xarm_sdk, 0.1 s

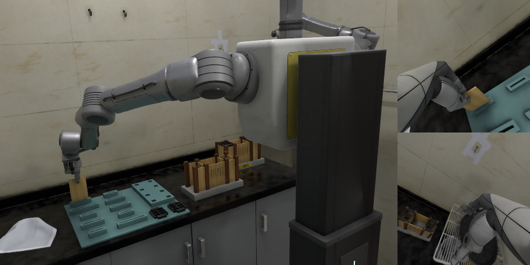R 635 -479 533, 0 0 -100, 99 -14 0, 104, tips 9 -10 133, 25 112 135, 7 113 135, -11 113 131. L 803 500 126, 0 0 -100, -100 0 0, 0, tips 17 -43 134, 18 -57 135, 6 -47 76, -11 -43 68. Base. Camera -608 692 647, 84 -48 -25, -51 -86 -5
right.set_servo_cartesian([634.5, -479.1, 532.6, 179.9, 0.0, 81.9])
right.set_gripper_position(850)
right.move_thumb(8.8, -10.0, 133.1)
right.move_index(24.9, 112.2, 134.9)
right.move_middle(6.5, 112.7, 135.3)
right.move_ring(-11.4, 113.1, 131.3)
left.set_servo_cartesian([803.1, 499.9, 126.0, -179.9, 0.1, -90.1])
left.set_gripper_position(0)
left.move_thumb(17.3, -42.8, 133.6)
left.move_index(18.1, -56.7, 135.1)
left.move_middle(6.5, -47.3, 76.2)
left.move_ring(-10.9, -43.5, 67.9)
base.move(0.0, 0.0, 0.0)

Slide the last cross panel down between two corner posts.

right.set_servo_cartesian([633.6, -479.4, 532.8, 179.8, -0.1, 81.9])
left.set_servo_cartesian([795.1, 484.4, 151.5, -180.1, 0.1, -92.2])
left.move_thumb(20.2, -68.5, 121.9)
left.move_index(23.2, -31.2, 122.4)
left.move_middle(6.5, -47.3, 73.2)
left.move_ring(-10.9, -43.5, 64.8)
base.move(0.1, 0.0, 0.0)
